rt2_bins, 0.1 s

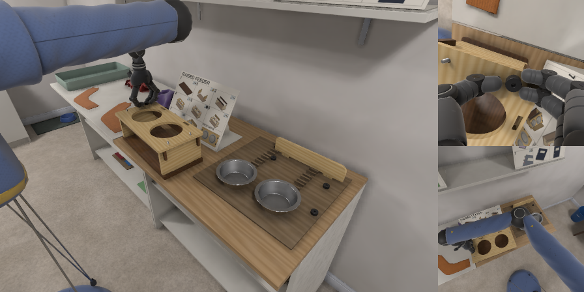R 796 175 156, 0 0 -100, 100 2 0, 26, tips 0 -25 158, 15 24 160, -15 23 160. Base. Camera 55 -794 685, 68 48 -56, 57 -82 0

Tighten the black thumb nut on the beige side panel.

0 128 128 128 129 128 166 211 128 128 128 128 128 128 128 128 128 128 128 128
